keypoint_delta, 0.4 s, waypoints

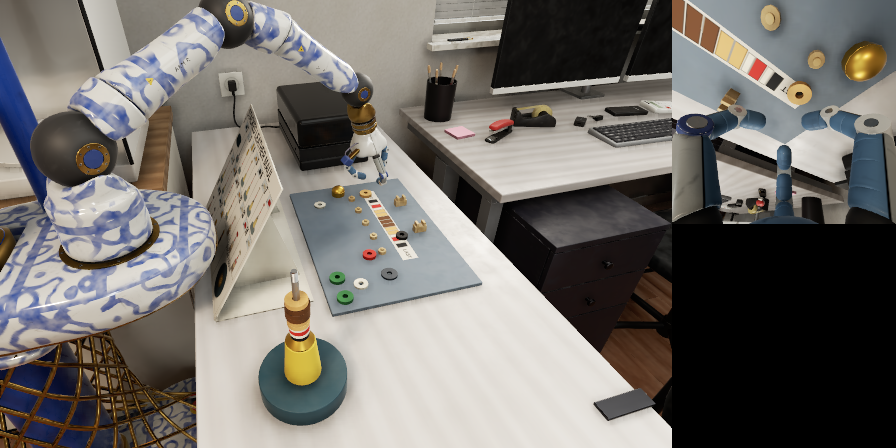R 98 544 991, 21 97 13, -38 -4 92, 43, tips 0 -30 133, 25 15 132, -25 15 132. Base. Camera 607, -1 57 82, 100 1 0

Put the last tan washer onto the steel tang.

R505513515437506470477511470t500500500i498498499m503498499 B500500500
